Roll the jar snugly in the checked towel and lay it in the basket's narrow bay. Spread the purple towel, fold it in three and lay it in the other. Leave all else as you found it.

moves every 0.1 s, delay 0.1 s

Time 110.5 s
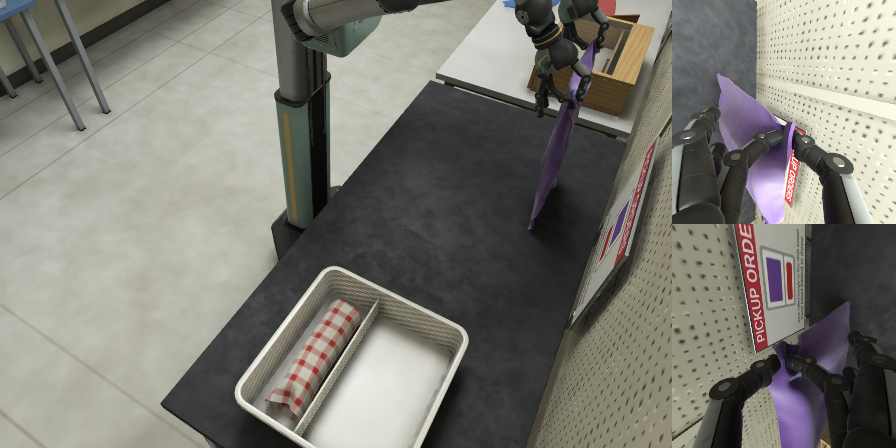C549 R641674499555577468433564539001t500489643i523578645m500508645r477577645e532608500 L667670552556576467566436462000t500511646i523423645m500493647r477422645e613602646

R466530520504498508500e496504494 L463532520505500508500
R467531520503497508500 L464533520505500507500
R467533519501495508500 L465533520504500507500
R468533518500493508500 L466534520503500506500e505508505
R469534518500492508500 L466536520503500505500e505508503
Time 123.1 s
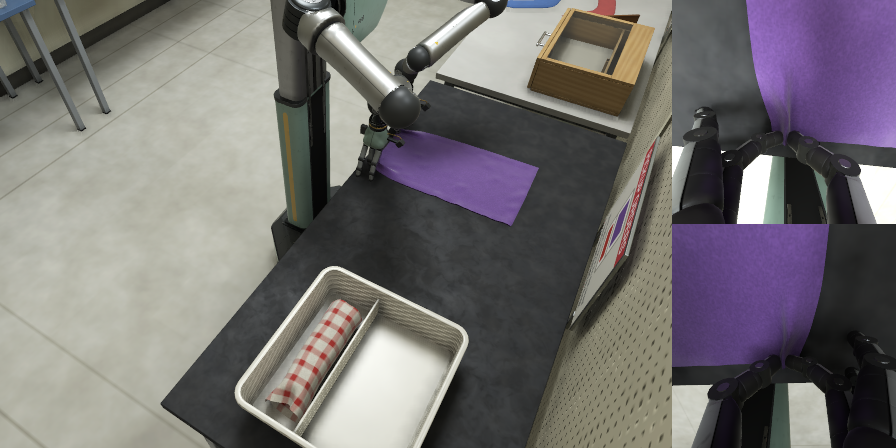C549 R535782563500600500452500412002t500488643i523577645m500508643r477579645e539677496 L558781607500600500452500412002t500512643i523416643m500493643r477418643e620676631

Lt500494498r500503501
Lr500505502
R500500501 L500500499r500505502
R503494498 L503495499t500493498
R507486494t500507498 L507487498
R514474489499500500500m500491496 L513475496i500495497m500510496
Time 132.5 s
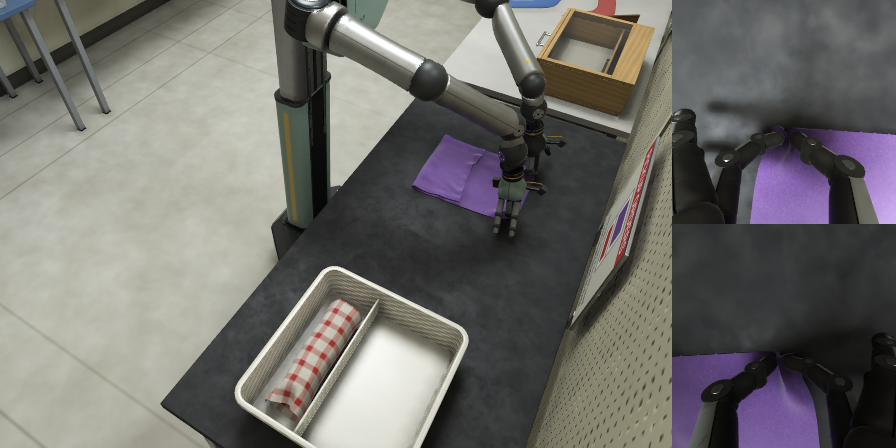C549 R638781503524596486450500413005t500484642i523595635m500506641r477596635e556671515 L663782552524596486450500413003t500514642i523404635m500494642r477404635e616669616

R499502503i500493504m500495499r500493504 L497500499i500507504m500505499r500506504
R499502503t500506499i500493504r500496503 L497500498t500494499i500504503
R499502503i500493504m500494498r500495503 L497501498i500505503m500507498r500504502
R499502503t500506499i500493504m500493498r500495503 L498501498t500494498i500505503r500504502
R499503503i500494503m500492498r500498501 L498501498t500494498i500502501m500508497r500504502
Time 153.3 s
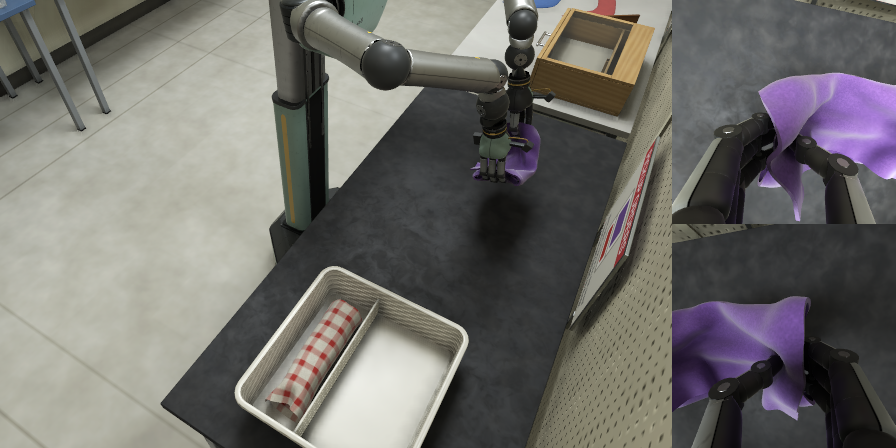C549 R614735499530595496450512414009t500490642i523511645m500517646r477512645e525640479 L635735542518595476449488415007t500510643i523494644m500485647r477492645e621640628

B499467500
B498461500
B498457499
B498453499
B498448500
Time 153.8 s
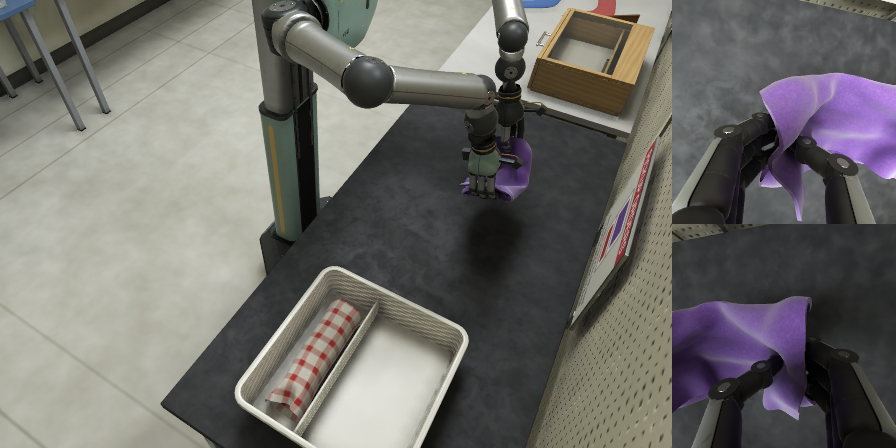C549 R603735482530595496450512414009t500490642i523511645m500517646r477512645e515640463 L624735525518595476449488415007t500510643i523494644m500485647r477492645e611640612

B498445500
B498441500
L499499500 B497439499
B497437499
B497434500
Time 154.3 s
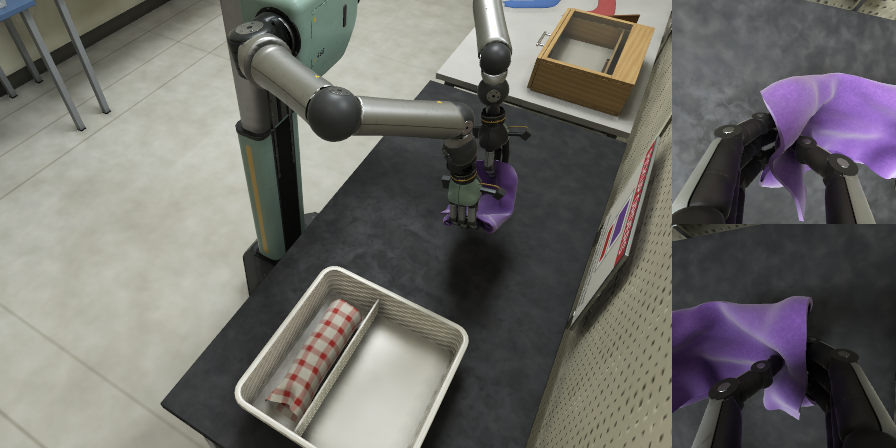C549 R586735456530595496450512414009t500490642i523511645m500517646r477512645e498640437 L608735499518595476449488415007t500510643i523494644m500485647r477492645e595640586

B497433500
B497431499
B497430499
B497429500
B497430500
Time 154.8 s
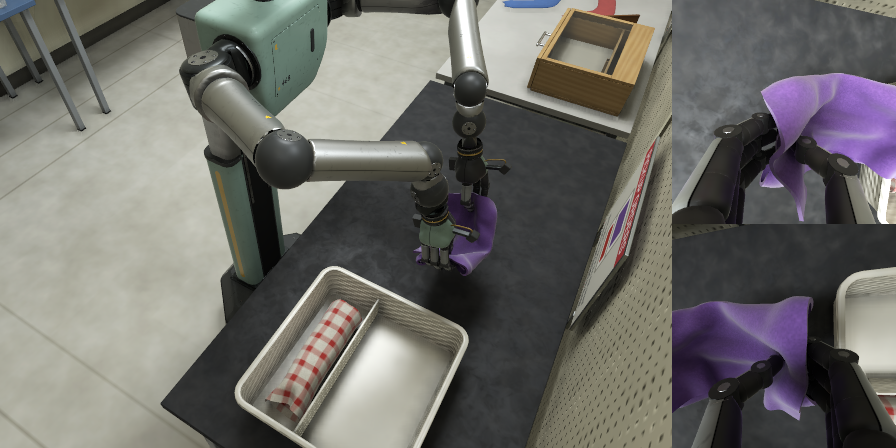C549 R565735424530595496450512414009t500490642i523511645m500517646r477512645e477640406 L587735467518595476449488415007t500510643i523494644m500485647r477492645e574640554

B497430499
B497431499
B497434500
B497435500
B498437500
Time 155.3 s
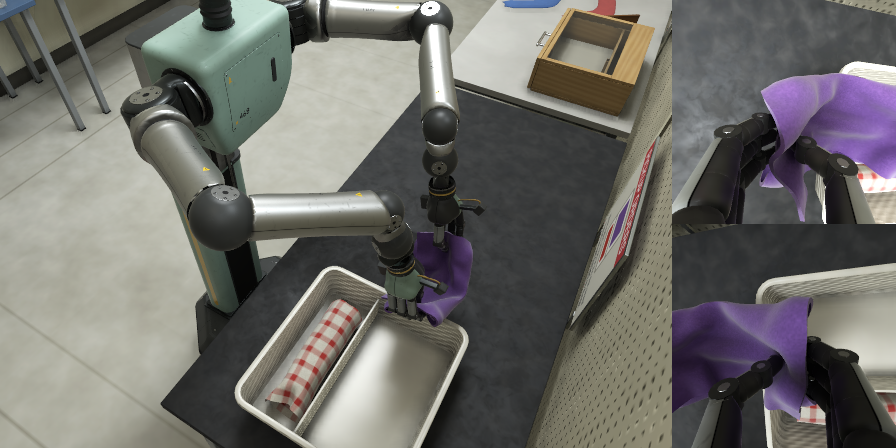C549 R544735392530595496450513415009t500490642i523511645m500517646r477512645e457640374 L566735435518595476449488415007t500510643i523494644m500485647r477492645e554640522

B498439500
B498443499
B498447499
B498450500
B498454500
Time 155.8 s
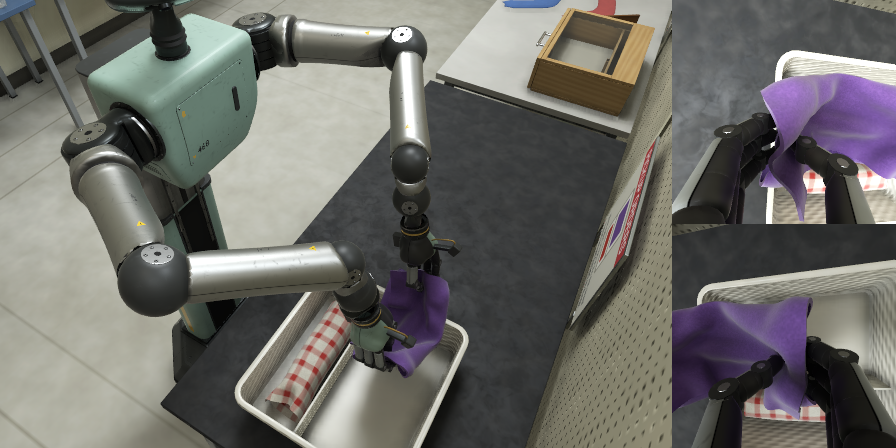C549 R526736364530595496449513415009t500490642i523511645m500517646r477512645e439640346 L548735407518595476449488415007t500510643i523494644m500485647r477492645e536640494

B498459500
B498464500
B498469500
B499474500
B499479500
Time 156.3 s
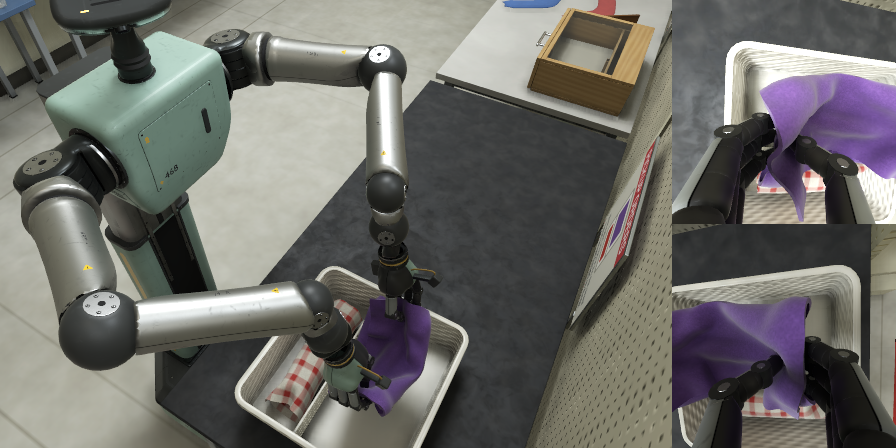C549 R515735346530595496450512415009t500490642i523511645m500517646r477512645e427640328 L536735389518595476449488415007t500510643i523494644m500485647r477492645e524640477

B499484500
B500490500
hold
hold
hold
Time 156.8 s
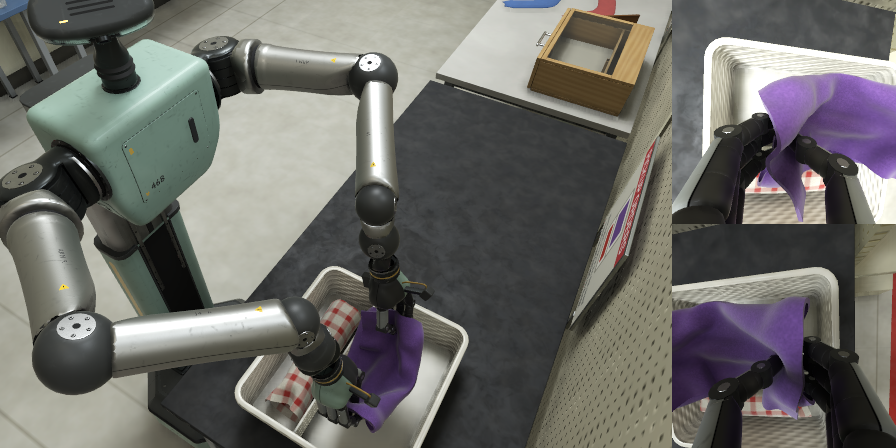C549 R511735340530595496450513415009t500490642i523511645m500517646r477512645e423640322 L532735383518595476449488415007t500510643i523494644m500485647r477492645e520640470

hold
hold
hold
hold
hold
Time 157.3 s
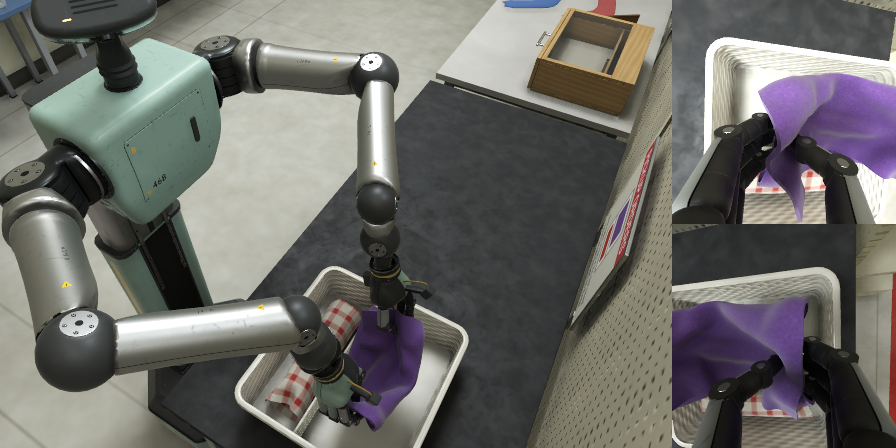C549 R511735340530595496450512415009t500490642i523511645m500517646r477512645e423640322 L533735383518595476449488415007t500510643i523494644m500485647r477492645e520640470

hold
R502505502501500502500 L503505503501500502500
R505512503502500503500 L507512504502501503500
R510521503503500506500 L513522505503501506500
R513529504504500508500 L516530506504501508500m500513495
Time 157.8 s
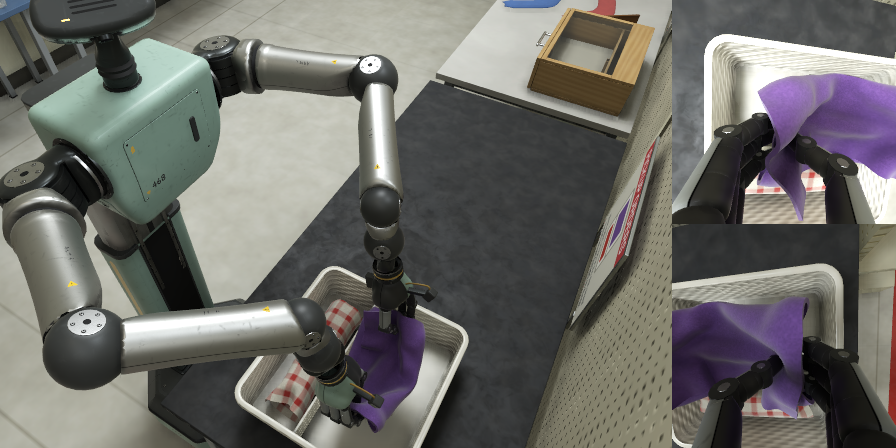C549 R512738341528596498449512415009t500490642i523511645m500517646r477512645e426641324 L534738384515596477448488415007t500510643i523494644m500485647r477492645e520642470

R513533505504500507500 L515533506504501507500
R509533504504500506500 L511532505503501505500
R503531502 L505531504502501503500
R500529501501500501500 L501529502501501502500
R498530501500500501500 L499530501
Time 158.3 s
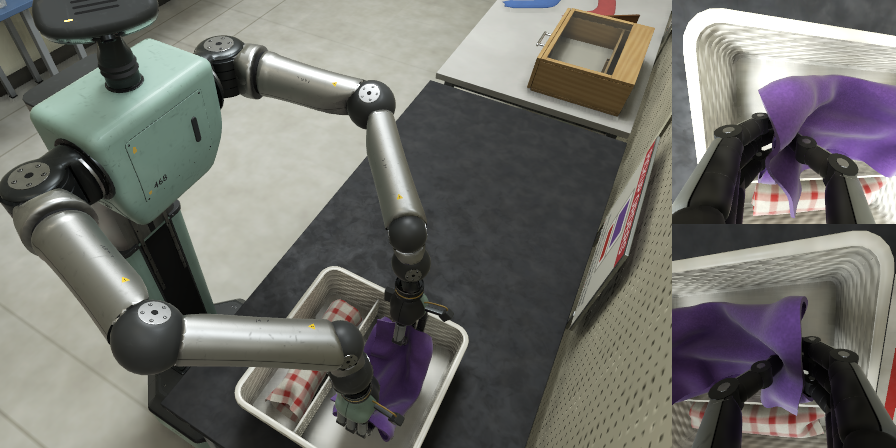C549 R518756342516599504448512415009t500490642i523511645m500517646r477512645e438652333 L541756386504599484448488415007t500510643i523494644m500485647r477492645e518652463

R499530501500500501500 L499530501501500501500
R500530501501500501500 L499530501
R500528501 L500528501
R499521501 L499521501500500500500
R498513501500500500500 L499513501
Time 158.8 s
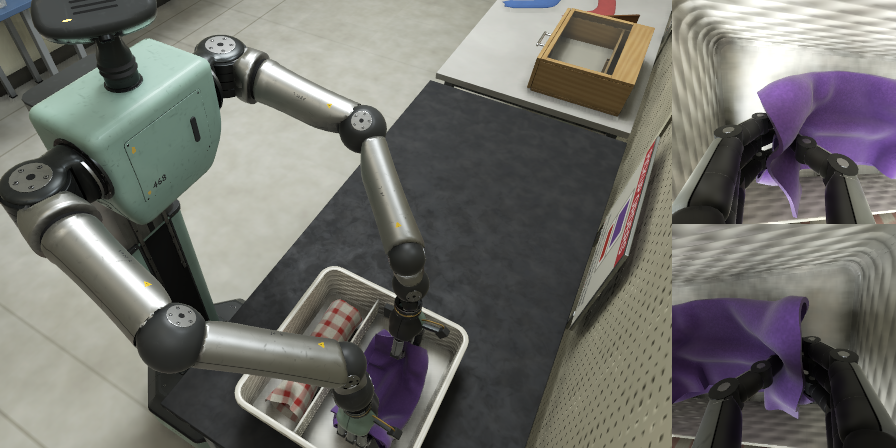C549 R518773342514599506448512415009t500490642i523511645m500517646r477512645e442663339 L541773386501599485448488415007t500510643i523494644m500485647r477492645e515663458

R498505501 L498505501
R498501501
L499499501
hold
hold
hold
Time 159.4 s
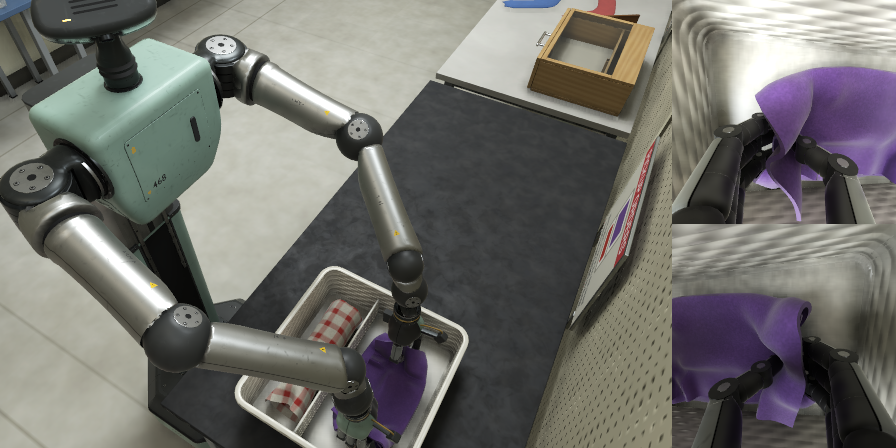C549 R518777342513599506448512415009t500490642i523511645m500517646r477512645e443666340 L541777386501599486448488415007t500510643i523494644m500485647r477492645e513666456

hold
L499498502500500501500
hold
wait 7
R498499501t500511495i500496498m500490497r500496498 Lt500487493i500502499m500511496r500504498
R498499500t500496501i500507501m500502500r500507501 L499499502500500499500t500502499i500489502m500498499r500491501
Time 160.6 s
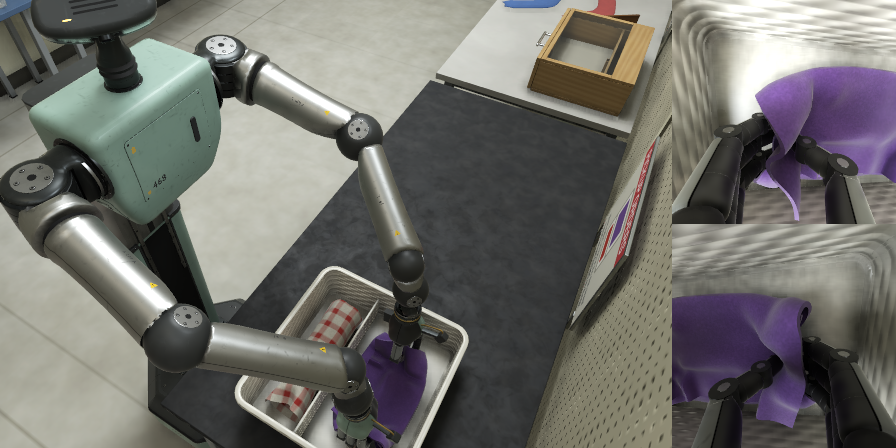C549 R518776342513599506448512415009t500490642i523511645m500517646r477512645e443665340 L541776386500599486448488415007t500510643i523494644m500485647r477492645e513666456

R498499499499500501500t500477503i500521502m500516501r500522502 L500499503501500499500t500522502i500478503m500482500r500476502
R497498499t500470502i500522501m500522500r500526501 Lt500530502i500474503m500476500r500477502
R497498499499500501500t500470501i500523500m500521499r500522500 L500498503t500531502i500477501m500477500r500476501
R497499498t500482501i500513500m500512500r500512500 L500498504501500499500t500519501i500484500m500488500r500486500
R498499499499500500500t500492500i500507500m500504500 L501499503t500508500
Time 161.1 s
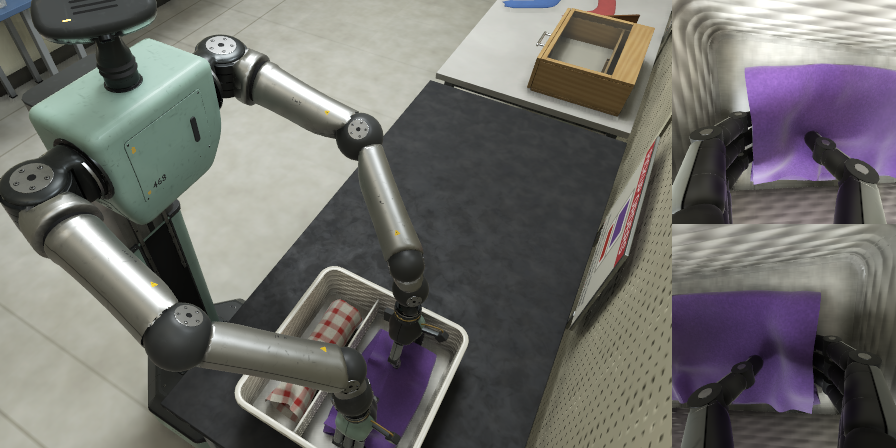C549 R517776341512599505448510415057t500463645i523535647m500538647r477537647e443665340 L541776387501599487448489415056t500537645i523467647m500463647r477466647e513666456

R497499499499500501500r500501500 L500499503501500499500
R497499498499500501500 L500499504
R498498499 L500499504501500499500
R497498498498501500500 L500499504
R497499498498500501500 L500498503501500500500
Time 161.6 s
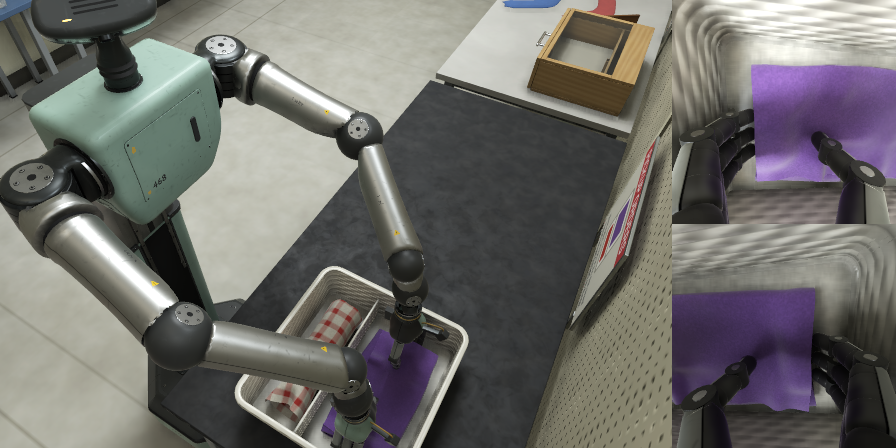C549 R516776340511599503448508415064t500459645i523539647m500540647r477539647e444665340 L542776389503599489448492415063t500541645i523461647m500461647r477461647e513666456

R497499498499500501500 L501499503501500499500
R497499499 L500499503501500499500
R497499498499500501500 L500499503
R497498498 L500498503501500499500
R498498499499500500500 L500499504
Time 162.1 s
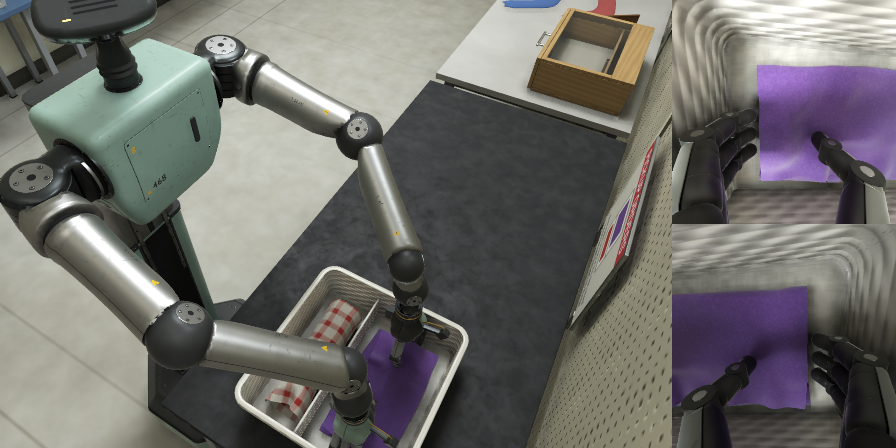C549 R515776338509600501448506415064t500459645i523539647m500540647r477539647e444665341 L543776390504599490448494415063t500541645i523461647m500461647r477461647e513665456

R497497499498500500500 L500497503501500499500
R497490499 L500490503
R498481499 L500482503
R499470500500500499500 L500471503500500499500
R497463501500500498500 L498462502499500499500
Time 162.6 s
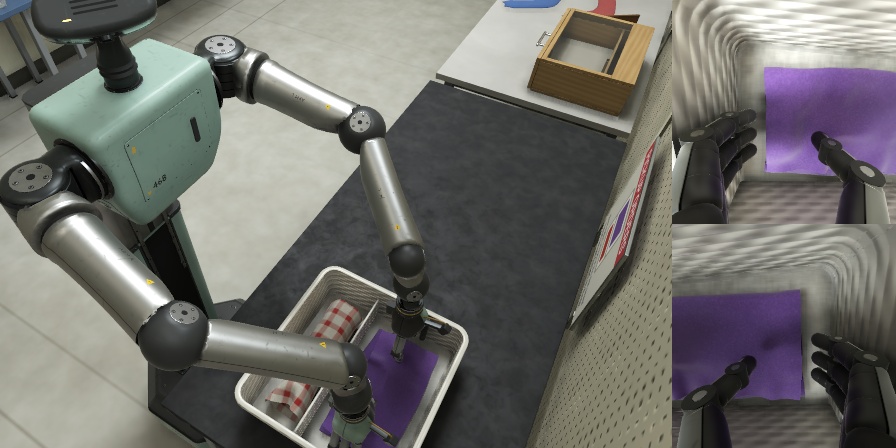C549 R515771337509600499448504415063t500459645i523539647m500540647r477539647e443661339 L544771391506599492448496415063t500541645i523461647m500461647r477461647e514662457

R495458502 L496458503498500499500
R492458503499500499500 L493458506
R487459505499500498500 L489459511499500499500
R480461506 L485462516499500499500
R473462509500500499500 L480464520
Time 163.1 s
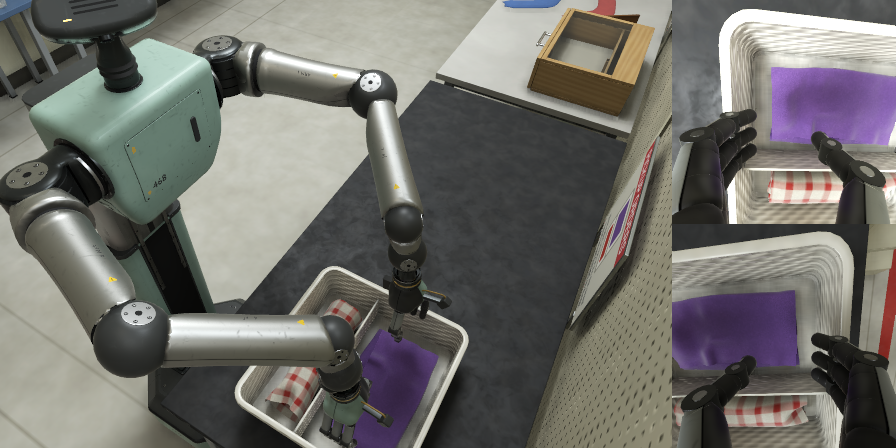C549 R510749339513599498448505415063t500459645i523539647m500540647r477539647e435647330 L540749394508599489448495415063t500541645i523461647m500461647r477461647e520647467

R468463511 L476464524499500500500
R464465511499500499500 L473465527
R465467511 L473468527500500499500
R472475510 L479475521
R482484506 L487484514500500500500
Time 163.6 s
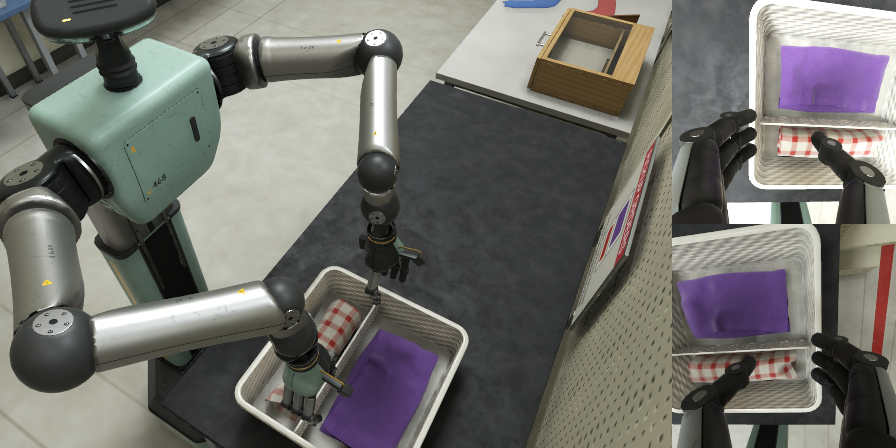C549 R493730344516599497448506415063t500459645i523539647m500540647r477539647e419636320 L528730407511599487447495415063t500541645i523461647m500461647r477461647e523636484

R492493503 L494493506
R498498501500500500500
L499500501
hold
hold
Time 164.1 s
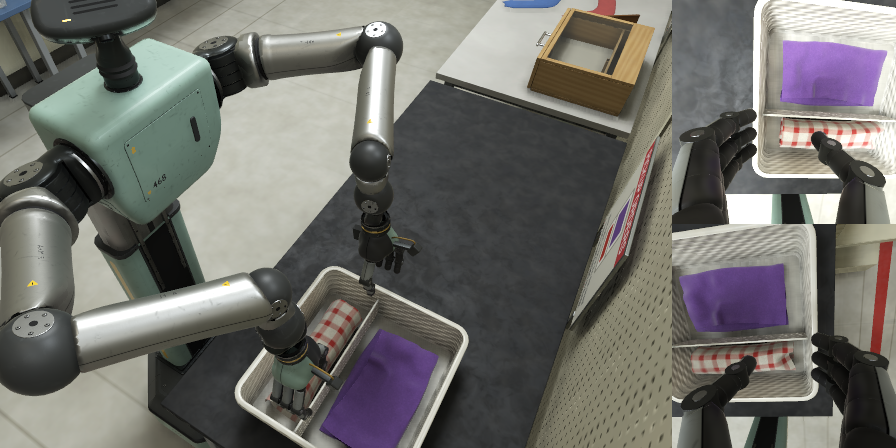C549 R490727345516599497448506415063t500459645i523539647m500540647r477539647e415634319 L526728409510599487448494415063t500541645i523461647m500461647r477461647e523633488

hold
hold
hold
hold
hold
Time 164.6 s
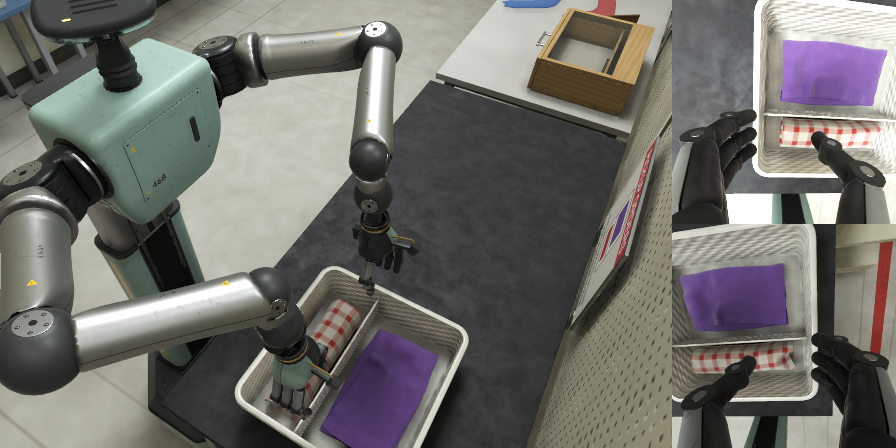C549 R490727345516599497448506415063t500459645i523539647m500540647r477539647e415634319 L525727409510599487448494415063t500541645i523461647m500461647r477461647e523633488

hold
hold
hold
hold
hold
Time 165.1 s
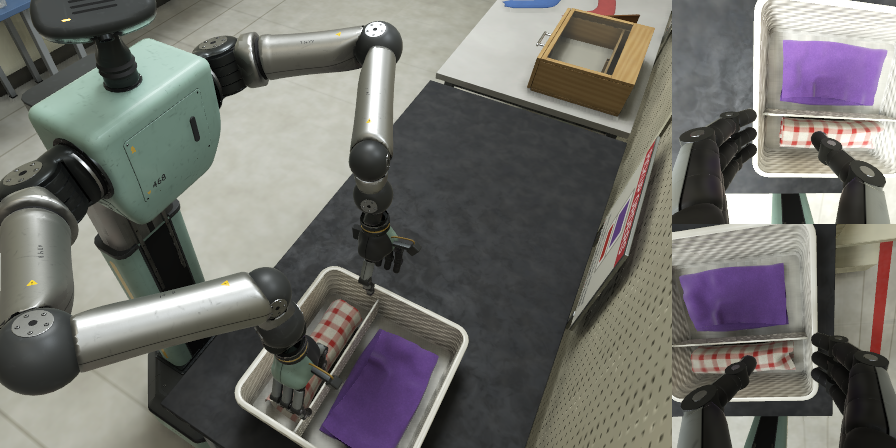C549 R490727345516599497448506415063t500459645i523539647m500540647r477539647e415634319 L525728409510599487448494415063t500541645i523461647m500461647r477461647e523633488

hold
hold
hold
hold
hold
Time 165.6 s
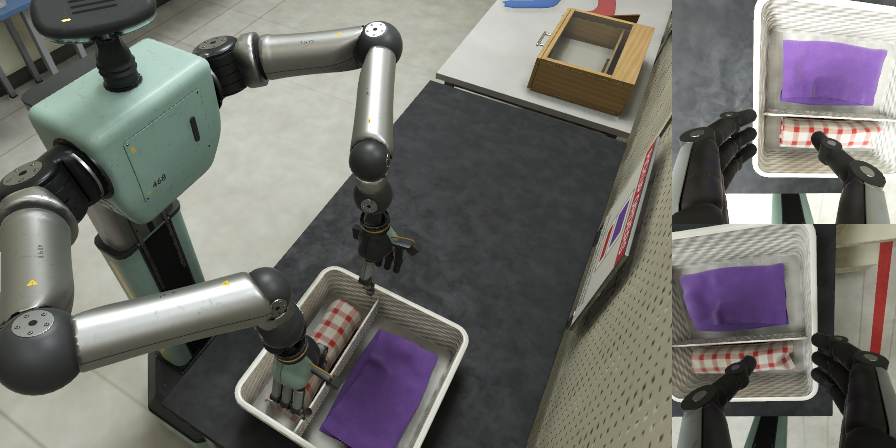C549 R490727345516599497448506415063t500459645i523539647m500540647r477539647e415634319 L525728409510599487448494415063t500541645i523461647m500461647r477461647e523633488

done
